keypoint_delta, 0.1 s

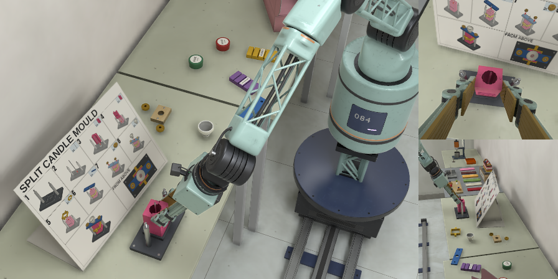R -119 1294 863, -50 85 19, 37 0 93, 54. Base. Camera 1419, 0 76 65, 100 0 0

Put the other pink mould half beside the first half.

R500505500503500508497500492 B500500500
